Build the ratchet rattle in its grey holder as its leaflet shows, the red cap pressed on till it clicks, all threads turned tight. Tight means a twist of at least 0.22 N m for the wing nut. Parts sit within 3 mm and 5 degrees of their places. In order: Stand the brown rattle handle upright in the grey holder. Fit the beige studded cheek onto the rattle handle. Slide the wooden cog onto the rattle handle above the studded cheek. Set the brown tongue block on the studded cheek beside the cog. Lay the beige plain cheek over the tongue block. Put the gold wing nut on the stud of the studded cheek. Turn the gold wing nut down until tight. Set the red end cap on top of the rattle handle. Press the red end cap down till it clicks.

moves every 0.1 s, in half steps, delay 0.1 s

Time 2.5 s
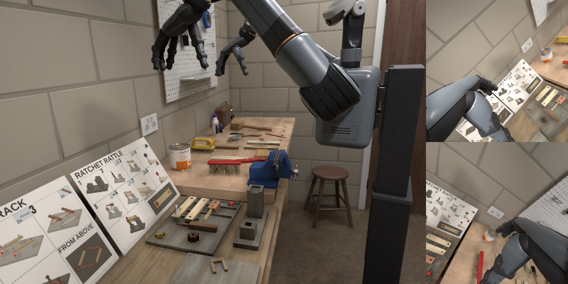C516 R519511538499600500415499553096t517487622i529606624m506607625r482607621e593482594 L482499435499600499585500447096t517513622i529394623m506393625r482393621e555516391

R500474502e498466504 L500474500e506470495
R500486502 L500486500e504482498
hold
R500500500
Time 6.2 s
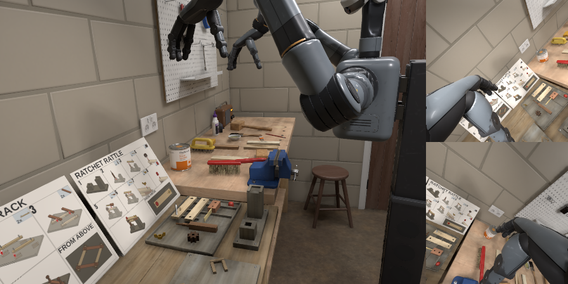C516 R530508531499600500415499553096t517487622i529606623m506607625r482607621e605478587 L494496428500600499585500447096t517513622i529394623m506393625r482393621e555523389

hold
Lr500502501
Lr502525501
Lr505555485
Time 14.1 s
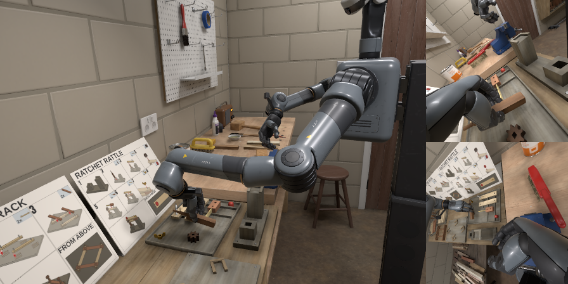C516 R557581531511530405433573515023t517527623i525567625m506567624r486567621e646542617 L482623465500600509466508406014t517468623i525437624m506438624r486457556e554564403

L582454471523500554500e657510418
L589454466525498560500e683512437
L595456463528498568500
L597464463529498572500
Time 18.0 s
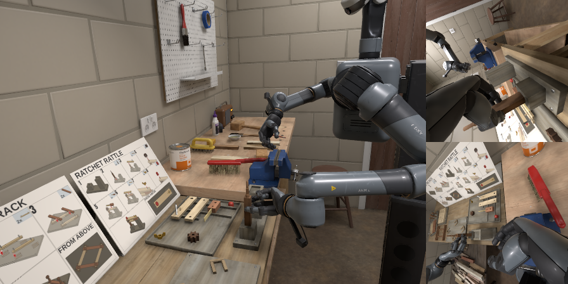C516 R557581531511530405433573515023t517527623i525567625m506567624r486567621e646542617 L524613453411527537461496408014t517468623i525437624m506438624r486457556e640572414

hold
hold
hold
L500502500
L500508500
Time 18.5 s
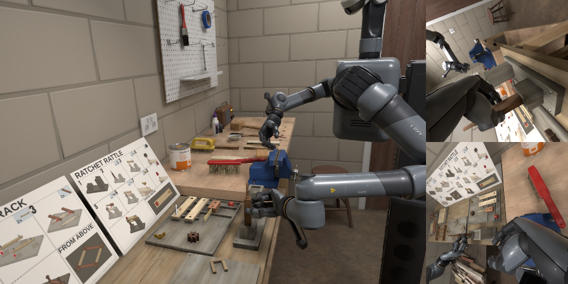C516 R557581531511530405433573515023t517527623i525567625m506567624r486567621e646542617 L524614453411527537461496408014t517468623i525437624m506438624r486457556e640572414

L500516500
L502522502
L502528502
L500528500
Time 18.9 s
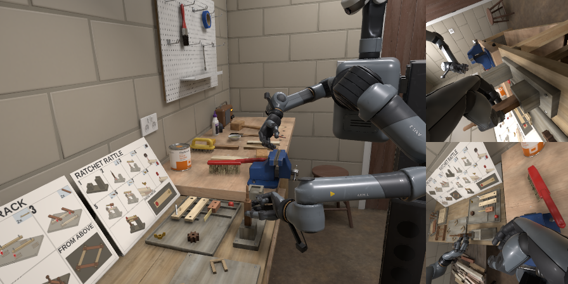C516 R557581531511530405433573515023t517527623i525567625m506567624r486567621e646542617 L524618453411527537461496408014t517468623i525437624m506438624r486457556e639574416

L500522500
L500516500t503478492i499512496m500511495e493502495
L500510500t501492498i500504499m500504499e495498492
Lt500501500i500499500m500499500e498498496
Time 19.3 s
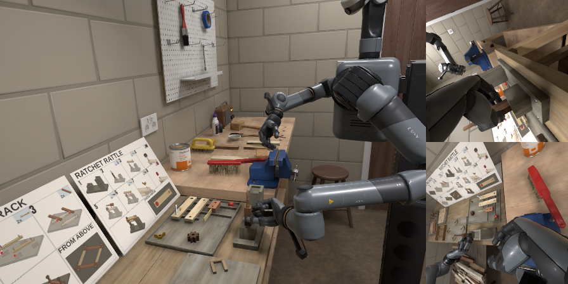C516 R557581531511530405433573515023t517527623i525567625m506567624r486567621e646542617 L524622453411527537460496408014t517468623i525437624m506438624r486457556e638574415

Lt500501500i500499500
Lt500501500i500498500m500498500
L500500500t500502500i500498500m500498500
Lt500506500i501494500m500494500r500501502
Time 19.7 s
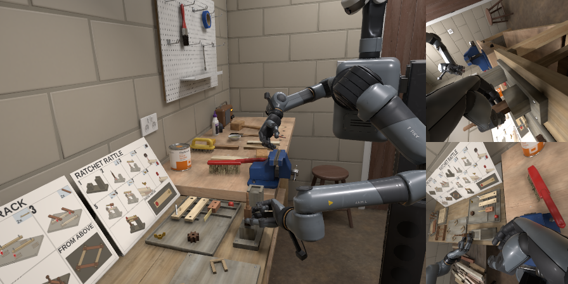C516 R557581531511530405433573515023t517527623i525567625m506567624r486567621e646542617 L524622453411527537461496408019t517471623i525434625m506435624r486457556e638574415

Lt500511500i501491500m500490500r500502505
Lt500509500i501493500m500492500r500503506
Lr500502507
Lr500501505
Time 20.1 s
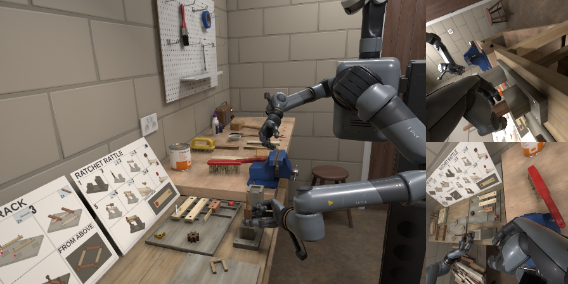C516 R557581531511530405433573515023t517527623i525567625m506567624r486567621e646542617 L524622453411527537460497408038t517480623i526426625m506426624r487460562e638574415

Lr500500504
hold
hold
L502500500r500500501
L504498498
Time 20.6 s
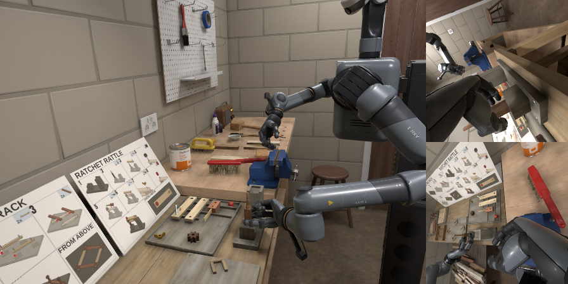C516 R557581531511530405433573515023t517527623i525567625m506567624r486567621e646542617 L524622453411527537461496408038t517481623i526426625m506426624r487460566e638574415

L506498497
L510496495
L516494495
L517482492500502498500
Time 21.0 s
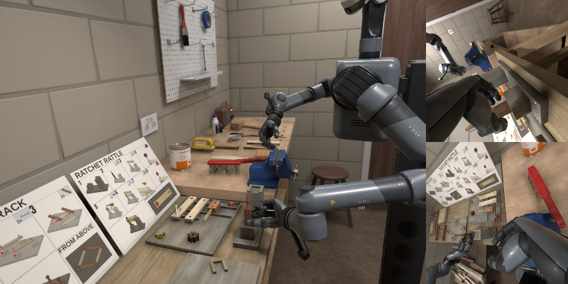C516 R557581531511530405433573515023t517527623i525567625m506567624r486567621e646542617 L526622452411527537460497408038t517481623i526426625m506426624r487460567e640573416

L517468490501504494500
L513440491505506486500
L507416491506510475500
L496400496509516463500e474486454
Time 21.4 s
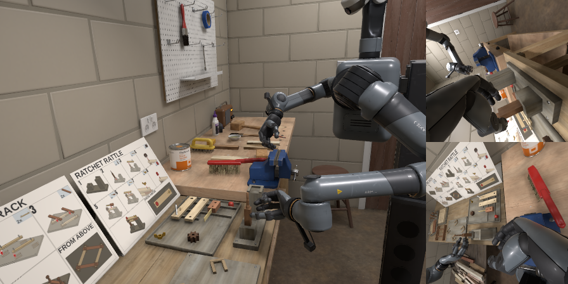C516 R557581531511530405433573515023t517527623i525567625m506567624r486567621e646542617 L529610451416536542456503410038t517481623i526426625m506426624r487460567e642567410

L484394505509518449500e444494439
L469402517506514437500e410488418
L457414530502508432500e381480408
L446432543498500430500e360472416
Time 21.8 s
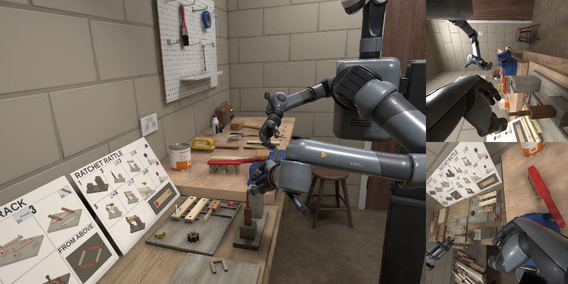C516 R557581531511530405433573515023t517527623i525567625m506567624r486567621e646542617 L525590454443565550455526415038t517481623i526426625m506426624r487460567e625564394

L435446554492490428500
L427460563486480431500
L424474569480472436500
L420486573479464442500e340418484
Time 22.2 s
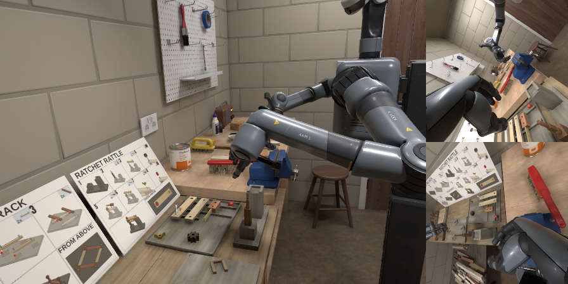C516 R557581531511530405433573515023t517527623i525567625m506567624r486567621e646542617 L511582466477590537482534408038t517481623i526426625m506426624r487460567e590554383

L419496578477458446500
L421508577478452454500
L420518575479446464500
Re500500500 L426528567482442474500e400432547
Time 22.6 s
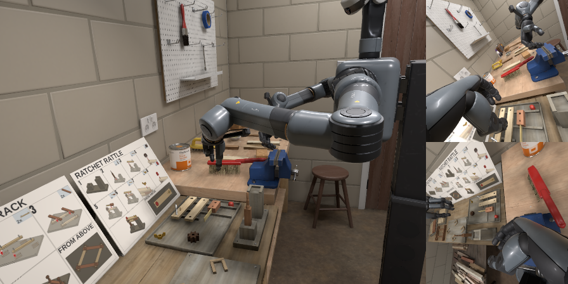C516 R557581531511530405433573515023t517527623i525567625m506567624r486567621e646542617 L495584483502598518524517404038t517481623i526426625m506426624r487460567e559532387

Re500500500 L431532560484442481500e426510549
L435540562489442487500e443582553
L434556568490438495500e450612567
L436574570490436501500e457616580
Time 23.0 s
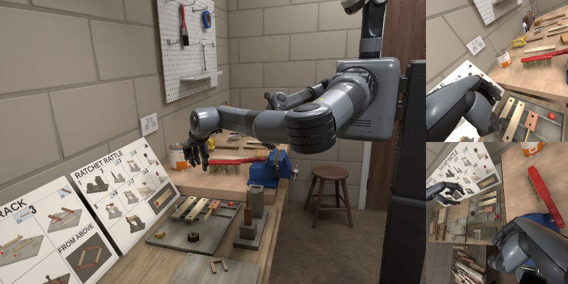C516 R557581531511530405433573515023t517527623i525567625m506567624r486567621e646542617 L480592495508599510565502424038t517481623i526426625m506426624r487460567e545543399

L444588569491438509500
L455598560491446513500
L468602547493460515500
L481598534493472513500
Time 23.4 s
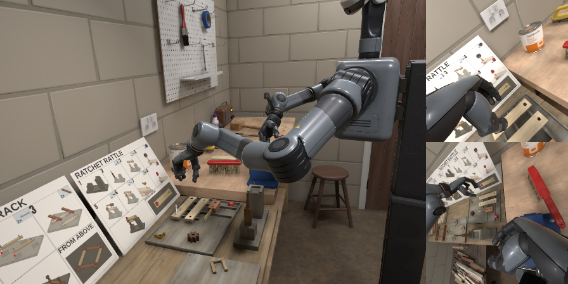C516 R557581531511530405433573515023t517527623i525567625m506567624r486567621e646542617 L469611507499600505589504454038t517481623i526426625m506426624r487460567e541564416

L492582521495482510500
L497558512
L501534506498498502500
L502514504
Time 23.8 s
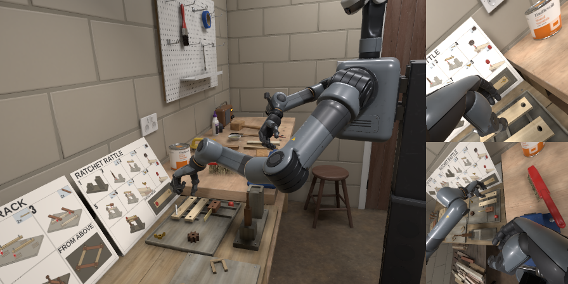C516 R557581531511530405433573515023t517527623i525567625m506567624r486567621e646542617 L467624509494600502592506462038t517481623i526426625m506426624r487460567e543571423

hold
hold
hold
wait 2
L500506500500498502500
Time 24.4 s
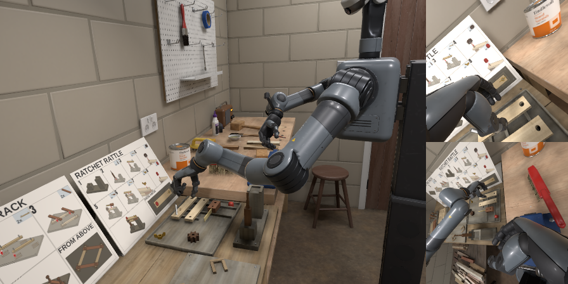C516 R557581531511530405433573515023t517527623i525567625m506567624r486567621e646542617 L467624510494600502592506462038t517481623i526426625m506426624r487460567e543572423

L500514502
L500526502500498502500
L498532502
L498534500
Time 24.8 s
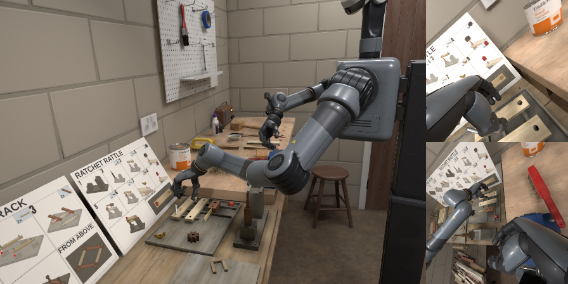C516 R557581531511530405433573515023t517527623i525567625m506567624r486567621e646542617 L467629510493600502593508463038t517481623i526426625m506426624r487460567e544574425

L500530502t500498500i500502500m500502500
L498524500t500495500
L498518500t500498500e498502504
L498510502t500495500i500503500m500502500r500500499e498500502
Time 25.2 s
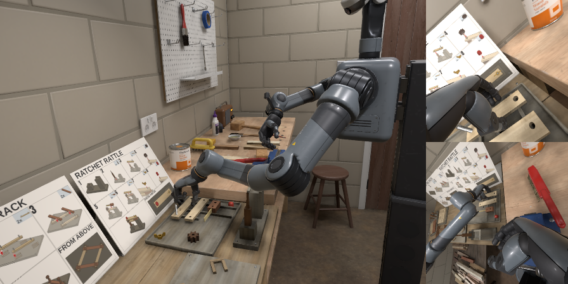C516 R557581531511530405433573515023t517527623i525567625m506567624r486567621e646542617 L467635510493600502593508463034t517478623i526428625m506428624r487460567e545575427

L498506500t500501500i500500501m500500501r500500501e500500502
L498502500i500499500r500500501e500500502
Li500499500m500499500r500500501
hold
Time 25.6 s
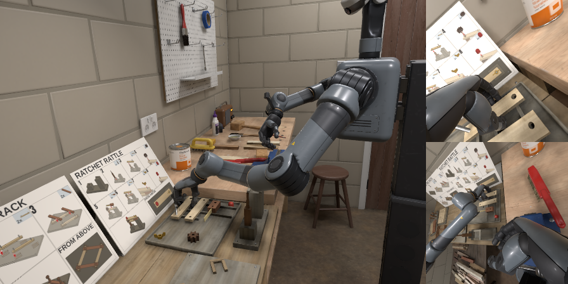C516 R557581531511530405433573515023t517527623i525567625m506567624r486567621e646542617 L466636510493600502593508463034t517479623i526428625m506428625r487460567e545575427

Lt500498500i500504500m500504499r500500499
Lt500496500i499505500m500505500
Li499506500m500505500
Lt500501500i500501500m500505500
Lt501489498i500506498m500504498r500500499
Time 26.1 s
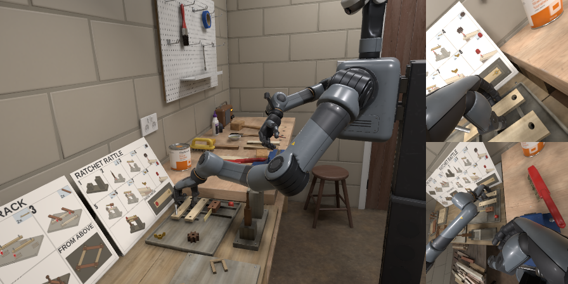C516 R557581531511530405433573515023t517527623i525567625m506567624r486567621e646542617 L466636510492600502593508463030t516478624i525432625m506432625r487460567e545575427

Lt502476494i499511497m500509496r500500497
Lt504466488i499515495m500513494
Lt504468489r500500497
Lt504468488i499517495m500515494r500500497
Lt504469489r500500497
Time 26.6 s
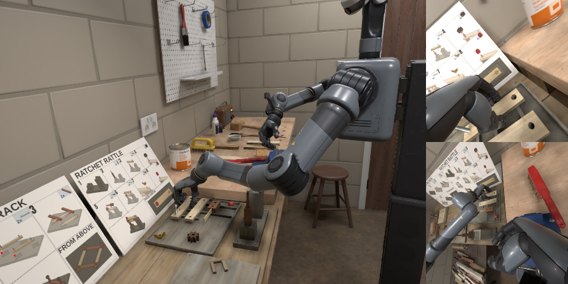C516 R557581531511530405433573515023t517527623i525567625m506567624r486567621e646542617 L466636510493600502593508463026t516475623i525432624m506432624r487460563e545575427

Lr500500497
hold
L500496500r500499497
L502488498500502500500
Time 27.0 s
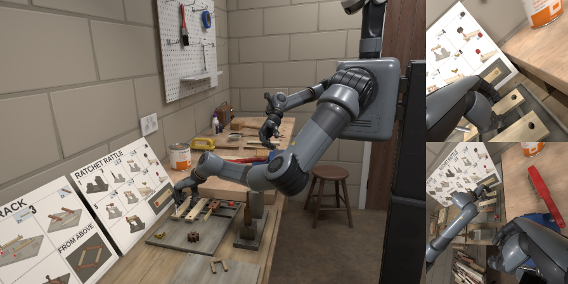C516 R557581531511530405433573515023t517527623i525567625m506567624r486567621e646542617 L466636510493600502593508463026t516475623i525433625m506433624r487460560e545575427

L507472493500512500500
L517458486500524500500r500499498
L530444477500542500500
L539440468502556500500
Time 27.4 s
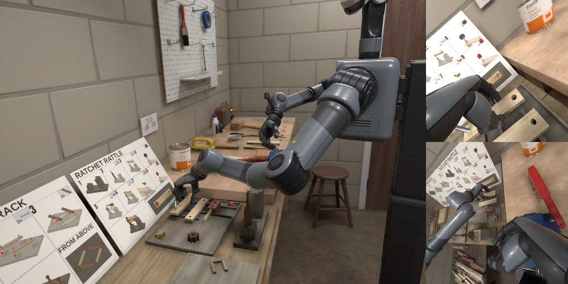C516 R557581531511530405433573515023t517527623i525567625m506567624r486567621e646542617 L469629509493600503587508452026t516475623i525433625m506433624r487458557e544569418

L545440464502566500500
L547448462500570498500
L545456464498568498500
L541462466500564498500
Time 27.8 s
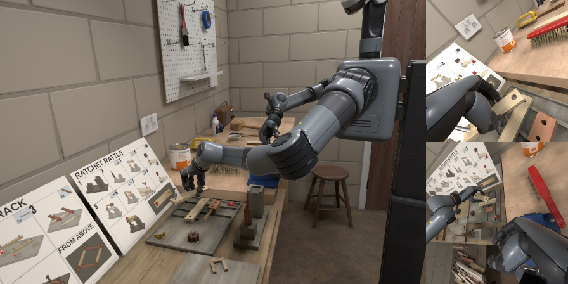C516 R557581531511530405433573515023t517527623i525567625m506567624r486567621e646542617 L478617501494600506554508417026t516475623i525433625m506433624r487458556e541546404

L541464466500564498500
L541462466500564498500
L543464466500566498500
L547464466500572498500
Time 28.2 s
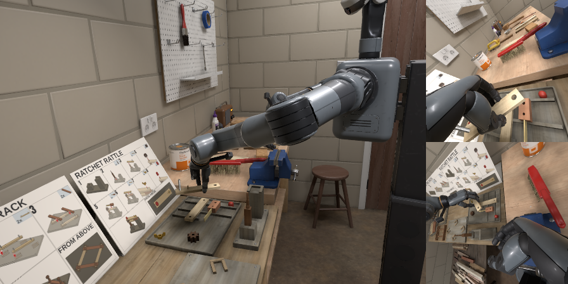C516 R557581531511530405433573515023t517527623i525567625m506567624r486567621e646542617 L488610494498600507510507401026t516475623i525433625m506433624r487458556e540531401

L549466465500574498500
L549466465500574498500
L547468466500572498500
L547470466498572498500e493496507
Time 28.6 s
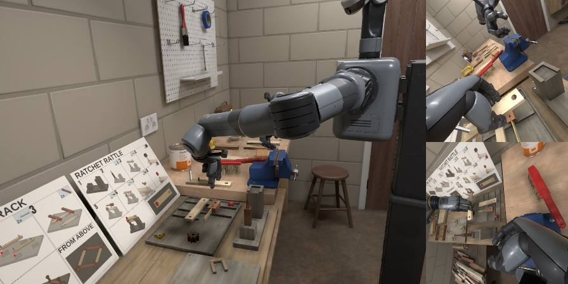C516 R557581531511530405433573515023t517527623i525567625m506567624r486567621e646542617 L498603487501600507458507409026t516475623i525433625m506433624r487458556e541530400

L549472463498574498500e489494511
L547474464498574498500
L549476463498574498500
L549478463498574498500
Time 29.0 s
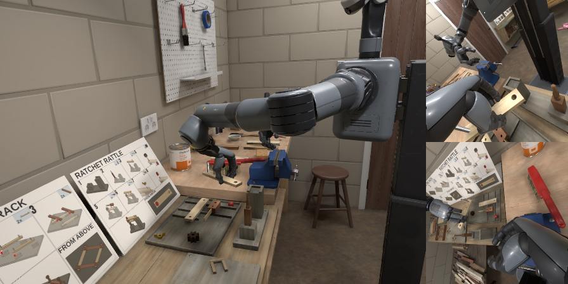C516 R557581531511530405433573515023t517527623i525567625m506567624r486567621e646542617 L508597479504600504418506444026t516475623i525433625m506433624r487458556e539529402

L549482463498574498500
L549486465498572498500
L547492466498570498500
L545500468498568498500
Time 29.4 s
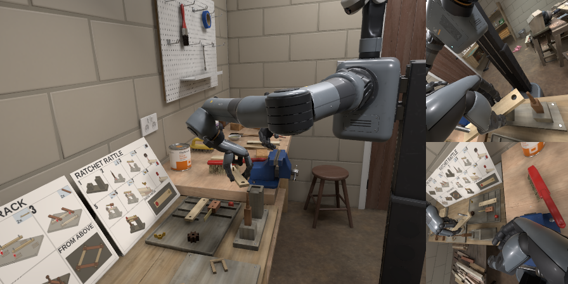C516 R557581531511530405433573515023t517527623i525567625m506567624r486567621e646542617 L519593471505600500400505493026t516475623i525433625m506433624r487458556e539528402

L538506473498556498500
L528512479498542498500
L517512488500524498500
L508508495500512498500
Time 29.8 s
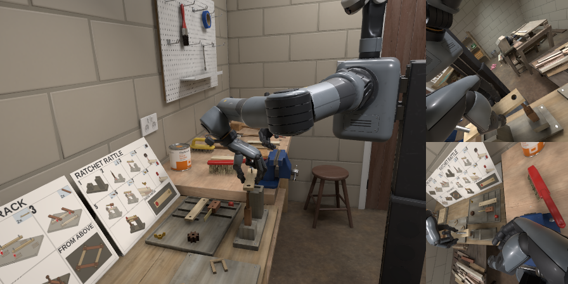C516 R557581531511530405433573515023t517527623i525567625m506567624r486567621e646542617 L526595466506600497405507530026t516475623i525433625m506433624r487458556e539530402

L502504498
hold
hold
hold
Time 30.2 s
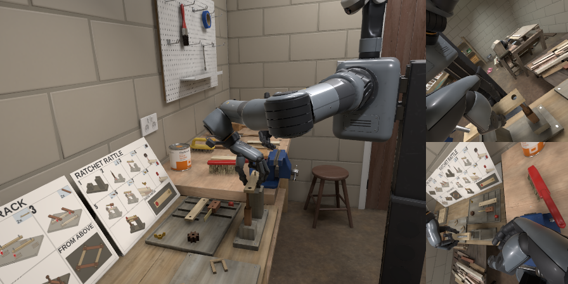C516 R557581531511530405433573515023t517527623i525567625m506567624r486567621e646542617 L526596465506600497406507533026t516475623i525433625m506433624r487458556e539530403

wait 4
L498500500502502502500
L494502499504502504500
L494510499504502504500
L494518501504502502500
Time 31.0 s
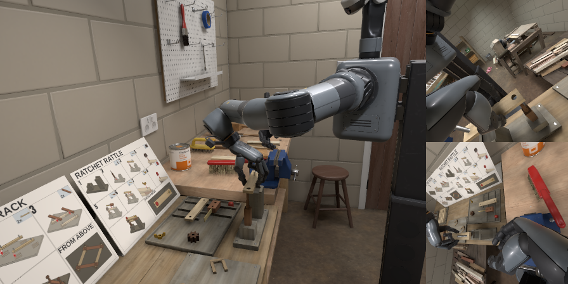C516 R557581531511530405433573515023t517527623i525567625m506567624r486567621e646542617 L525597465505600499406505534026t516475623i525433625m506433624r487458556e539530402

L496528500
L498534500
L500536500e498512502
L500532500
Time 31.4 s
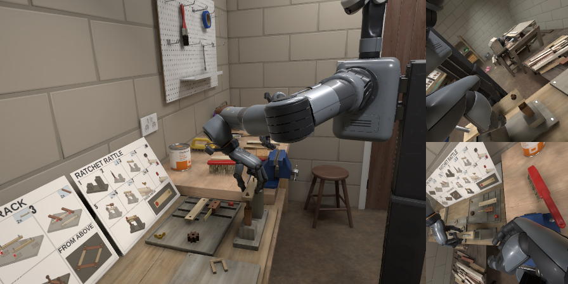C516 R557581531511530405433573515023t517527623i525567625m506567624r486567621e646542617 L525604465505600500406505535026t516475623i525433625m506433624r487458556e539533403

L500520500502500502500t505468488m500514495r500499500
L502510500
L500504500
hold
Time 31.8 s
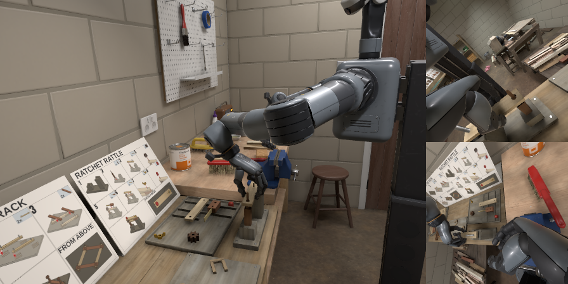C516 R557581531511530405433573515023t517527623i525567625m506567624r486567621e646542617 L525607465504600501406504535026t517475623i525432625m506432624r486457556e539534403

hold
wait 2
L502500500500500498500
hold
L500502500500502498500
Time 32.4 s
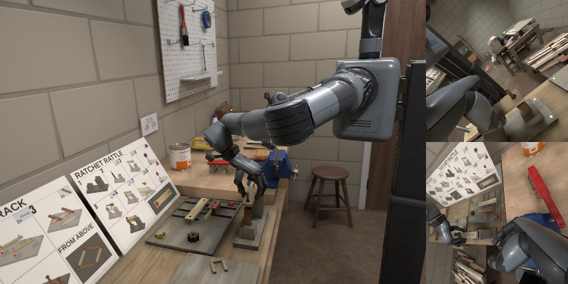C516 R557581531511530405433573515023t517527623i525567625m506567624r486567621e646542617 L525607466505600501406504535026t517475623i525432625m506432624r486457556e539535403

L498506500500502498500
L500506500502500500500
L500506498502500504500
L502504498503498512500
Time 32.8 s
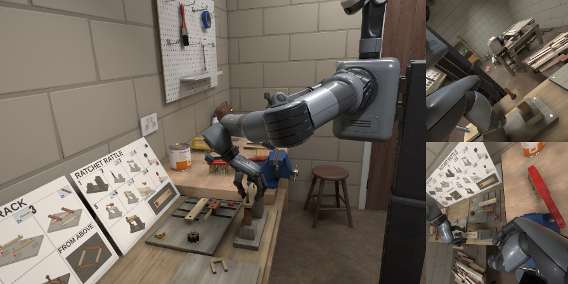C516 R557581531511530405433573515023t517527623i525567625m506567624r486567621e646542617 L525608466505600501407504535026t517475623i525432625m506432624r486457556e539535403

L504502498503496516500
L504500500503498512500
L502500500501500506500
L500502500498502502500
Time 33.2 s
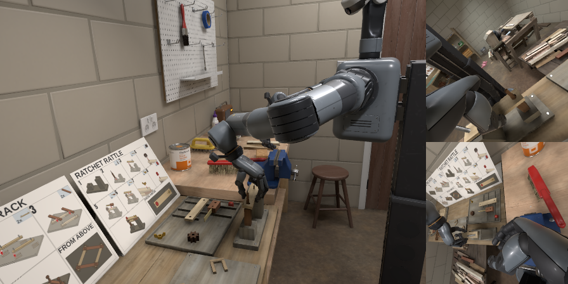C516 R557581531511530405433573515023t517527623i525567625m506567624r486567621e646543617 L525609465496600503406495534026t517475623i525432625m506432624r486457556e540532401

L500502500498504500500
L500500502498504498500
L502500500497502494500
L500502500495500490500
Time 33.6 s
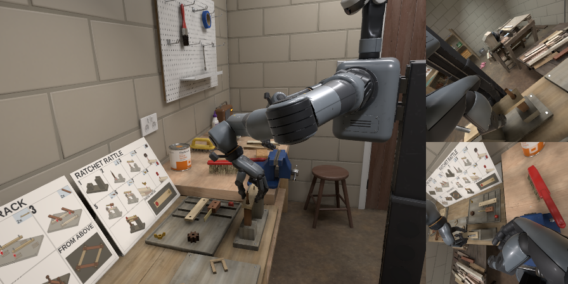C516 R557581531511530405433573515023t517527623i525567625m506567624r486567621e646543617 L525609465498600501407497536026t517475623i525432625m506432624r486457556e540534402

L498502500495500488500
L496502502495500490500
L498502502497498494500
L500500500
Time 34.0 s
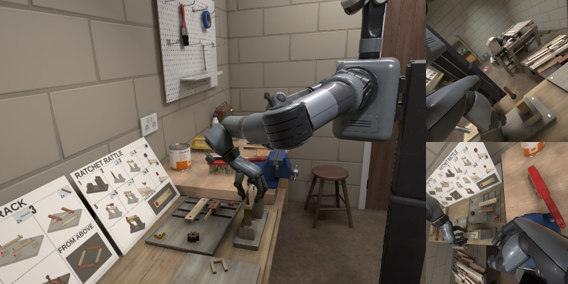C516 R557581531511530405433573515023t517527623i525567625m506567624r486567621e646542617 L525610466505600498407505536026t517475623i525432625m506432624r486457556e538537404

hold
hold
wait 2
L500502500
hold
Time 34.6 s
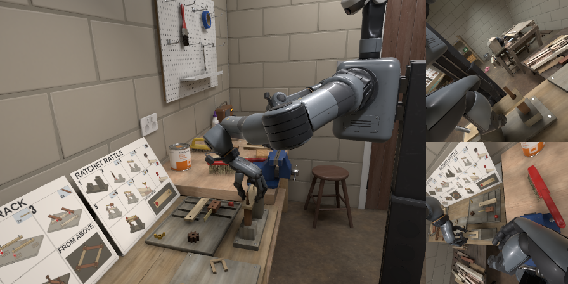C516 R557581531511530405433573515023t517527623i525567625m506567624r486567621e646542617 L525609465505600498407505535026t517475623i525432625m506432624r486457556e538537404

L500504502
L500504502t502476492i499513496m500511496
L500504500t501492498i500505499m500504499
Lt500501500i500499500m500499500
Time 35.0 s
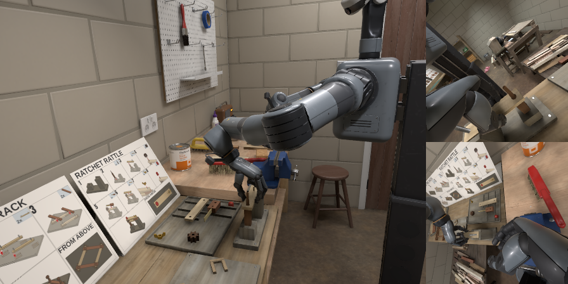C516 R557581531511530405433573515023t517527623i525567625m506567624r486567621e646542617 L525610466505600498407505535026t517475623i525432625m506432624r486457556e538538404

Li500498500
Lt500501500i500498500m500498500
Lt500501500i500498500m500498500
Lt500505500i500495500m500494500r500501502
Lt500510500i501491500m500491500r500501505
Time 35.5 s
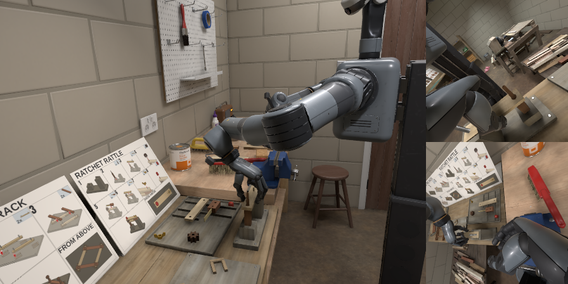C516 R557581531511530405433573515023t517527623i525567625m506567624r486567621e646543617 L525610466505600498407505535032t517478623i526429625m506430625r486457556e538538404

Lt500508500i501493500r500501505
Lt500504500m500496500r500501505
Lr500501505
Lr500501504
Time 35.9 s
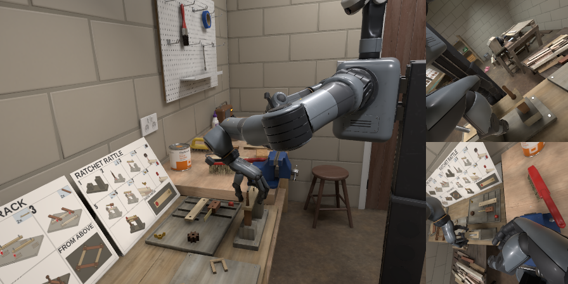C516 R557581531511530405433573515023t517527623i525567625m506567624r486567621e646543617 L525610466505600498407505535048t517486623i526422625m506421625r487459562e538538404

Lr500501503
hold
L500498500r500500501
L500496500r500500501
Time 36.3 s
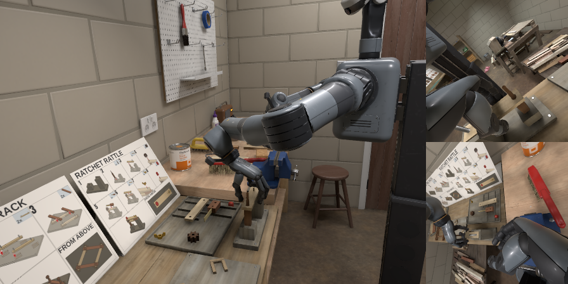C516 R557581531511530405433573515023t517527623i525567625m506567624r486567621e646542617 L525610466505600498407505535047t517485623i526422625m506421625r487460566e538538404

L500492500
L498478500
L494464501500498498500
L478448498500494500500
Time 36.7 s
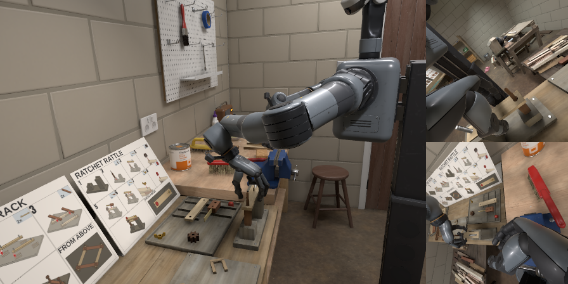C516 R557581531511530405433573515023t517527623i525567625m506567624r486567621e646542617 L524606466505600498406505535047t517485623i526422625m506421625r487460567e538535404

L457438492500490502500
L432442486500484502500
L412462484500480502500e487488513
L396494481500476504500e480498524
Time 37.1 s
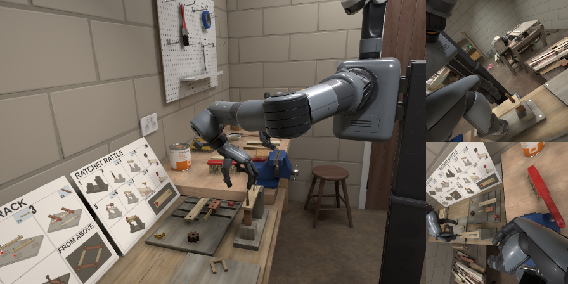C516 R557581531511530405433573515023t517527623i525567625m506567624r486567621e646542617 L511595463504600499403504524047t517485623i526422625m506421625r487460567e537530405

L390522480500474504500e473514535
L392550482499474506500
L400570483499476506500
L416586483501480506500
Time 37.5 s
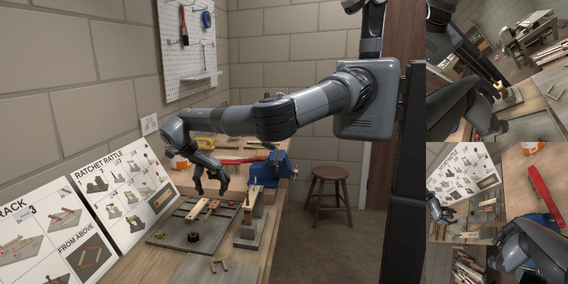C516 R557581531511530405433573515023t517527623i525567625m506567624r486567621e646542617 L488603459502600500400502505047t517485623i526422625m506421625r487460567e531537413

L432596486501484506500
L453590490498490504500
L469576495498494504500
L484552499
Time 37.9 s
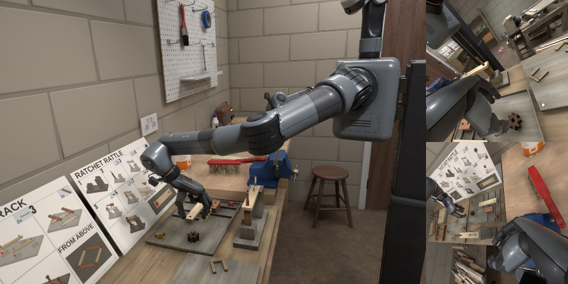C516 R557581531511530405433573515023t517527623i525567625m506567624r486567621e646542617 L477621457501600500400501496047t517485623i526422625m506421625r487460567e527547425

L494530501
L500512498
hold
hold
